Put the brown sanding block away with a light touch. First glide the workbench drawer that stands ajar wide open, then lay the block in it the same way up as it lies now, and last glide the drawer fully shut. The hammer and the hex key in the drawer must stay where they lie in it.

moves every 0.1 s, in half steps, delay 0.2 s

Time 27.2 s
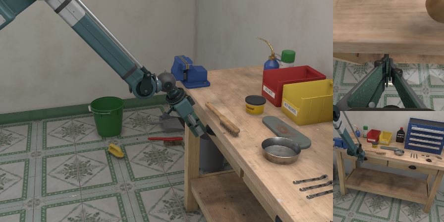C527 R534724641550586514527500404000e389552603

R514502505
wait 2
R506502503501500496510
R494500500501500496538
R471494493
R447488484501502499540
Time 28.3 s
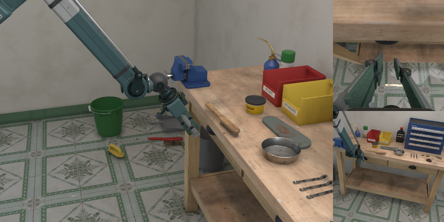C527 R522720638552584514526500403050e382542602

R434454483500500503540
R447462484500500503540
R466476490499500501540
R478484494499500501532
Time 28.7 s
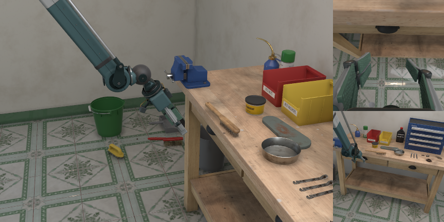C527 R507710634552584514526500404122e371529599

R490494499
hold
R500502500
hold
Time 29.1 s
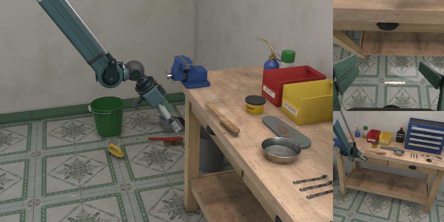C527 R502707633551585514526500404164e369527598

hold
hold
hold
hold
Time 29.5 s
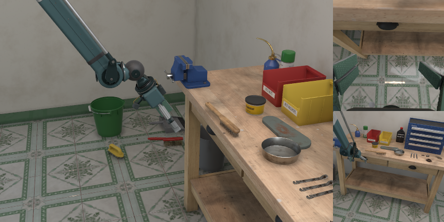C527 R502707633551585514526500404164e369527598

hold
hold
hold
hold
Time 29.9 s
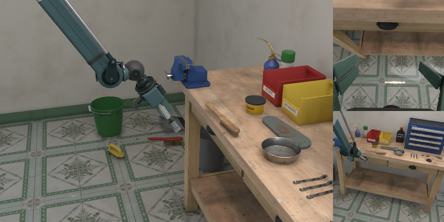C527 R502707633551585514526500404164e369527598

done
